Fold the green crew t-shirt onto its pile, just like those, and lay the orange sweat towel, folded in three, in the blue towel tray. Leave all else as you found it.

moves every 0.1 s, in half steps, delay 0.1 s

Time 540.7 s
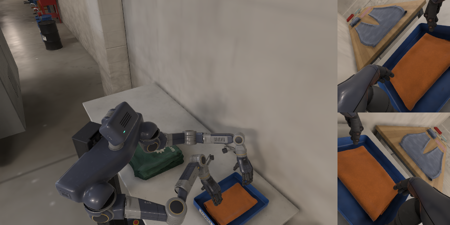C536 R558770433496600504574506433096t515491624i521603625m504603625r487604622l472601603e506722377 L605770464498600506469494595096t515509624i521398625m504397626r487397622l472399604e532740512

R487440507493500492500l500501500e503464512 L490440510490500497500i500497500l500497499e496480518
R484442508492500491500t500497500m500503500r500502500e502468517 L487442510488500496500t500502499i500497499m500498499r500497500l500496498
R482448506492500491500i500501500l500501499e502472514 L484446508488500496500m500498500
R479454504493500492500i500501500r500501500 L484454508490500497500t500502500m500498500l500498499
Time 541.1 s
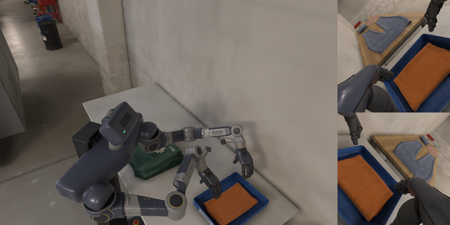C536 R555758435502600498574497433096t515488623i521605624m503606625r487606622l472602604e507715380 L603759466501600497469503595096t515511623i521398625m504394625r487394622l472396602e530737516

R480462502495500493500i500501500l500502499 L486462505491500498500
R484472500495500496500 L488472503494500498500
R490486500497500498500 L492484501
R496494499 L496494499
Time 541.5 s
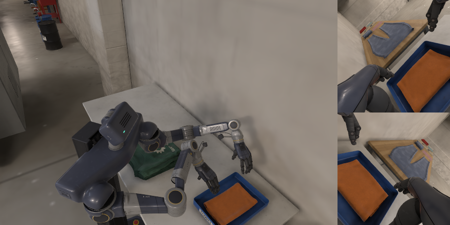C536 R553754435505600495574493433096t515488623i521606624m503606625r487607622l472604602e507712381 L601754467503600493469507595096t515512623i521398626m504394625r487393622l472396602e529737518

R498498499
hold
hold
B497495500
B490487500
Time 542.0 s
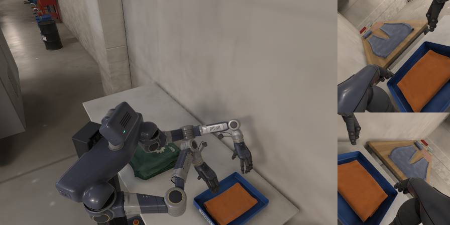C536 R553754435505600495574493433096t515488623i521606624m503606625r487607622l472604602e506712380 L601754467502600493469507595096t515513623i521398626m504394625r487393622l472396602e529737518

B483479500
B477471500
B472463500
B468456501
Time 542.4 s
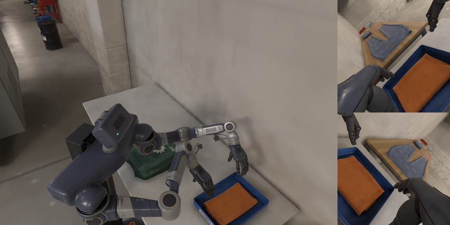C536 R541754429505600495574493433096t515488623i521606624m503606625r487607622l472604602e493712372 L590754460502600493469507595096t515513623i521398626m504394625r487393622l472396602e515737510

B464452501
B461449500
B460448500
B461448501
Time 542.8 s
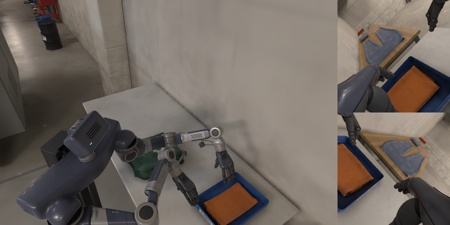C536 R518754415505600495574493434096t515488623i521606624m503606625r487607622l472604602e469712359 L567754447502600493469507595096t515513623i521398626m504394625r487393622l472396602e491737496

B462450501
B464453500
B468458500
B472464500
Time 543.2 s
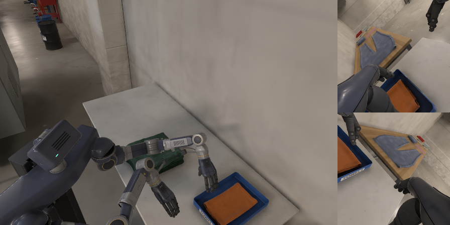C536 R494754401505600495574493434096t515488623i521606624m503606625r487607622l472604602e446712346 L543754433503600494468507595096t515513623i521398626m504394625r487393622l472396602e469737483

B478470500
B484478500
B490487500
hold
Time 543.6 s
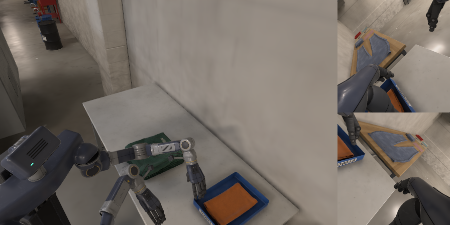C536 R481753394506600495575493434096t515488623i521606624m503606625r487607622l472604602e436712340 L530753426503600494468507595096t515513623i521398626m504394625r487393622l472396602e458737477

hold
B500500500
hold
hold
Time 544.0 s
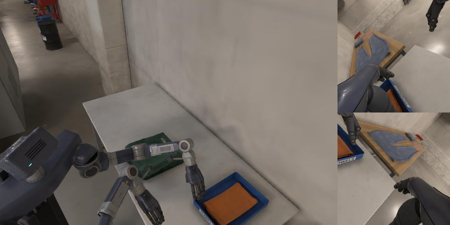C536 R482754394505600495575493434096t515488623i521606624m503606625r487607622l472604602e435712340 L530754426502600493468507595096t515513623i521398626m504394625r487393622l472396602e458737477

hold
hold
hold
hold
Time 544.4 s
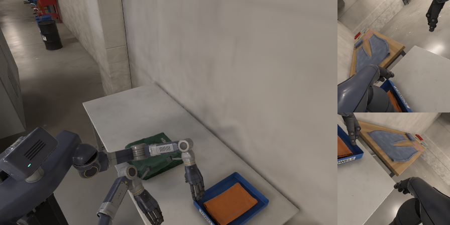C536 R481754393505600495574493434096t515488623i521606624m503606625r487607622l472604602e435712339 L530754426502600493468507595096t515513623i521398626m504394625r487393622l472396602e457737477

hold
hold
hold
hold
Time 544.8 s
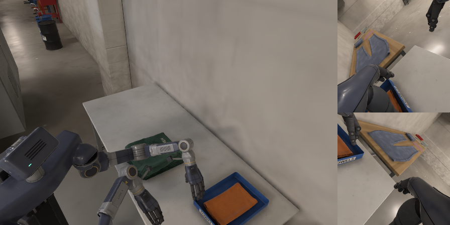C536 R481754393505600495574493434096t515488623i521606624m503606625r487607622l472604602e435712339 L529754426502600493468507595096t515513623i521398626m504394625r487393622l472396602e457737477

hold
hold
hold
hold
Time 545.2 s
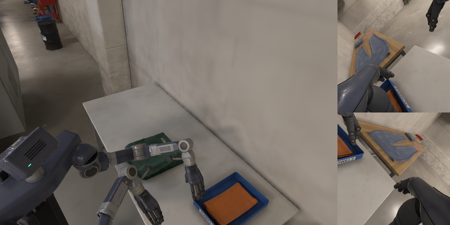C536 R481754394505600495574493434096t515488623i521606624m503606625r487607622l472604602e435712339 L530754426502600493468507595096t515513623i521398626m504394625r487393622l472396602e457737477

done
